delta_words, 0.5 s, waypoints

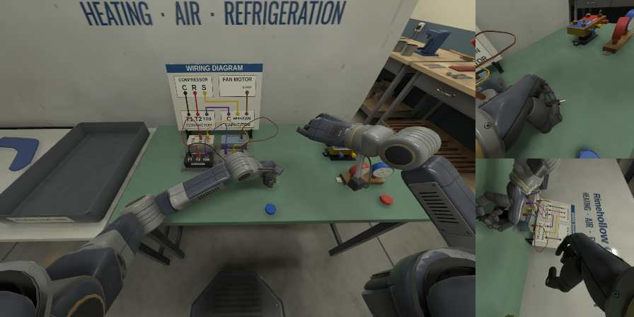R 240 334 401, 13 64 76, -93 -19 32, 15, tips 17 25 107, 17 68 108, 7 43 74, -10 40 66, -21 39 60. L 144 538 358, 41 90 -15, -39 3 -92, 1, tips 18 -34 106, 19 -56 108, 7 -44 67, -10 -40 60, -21 -39 54. Base. Camera 570, 0 74 67, 100 0 0

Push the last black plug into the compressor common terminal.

R left 1 open 1t500499500i500500501m500501499r500500500l500500500 L left 94 up 50 away 26 tipaway 17 cw 22 tipleft 4 close 1t500497498i501504498m500499497r499498498l500498498 B500500500
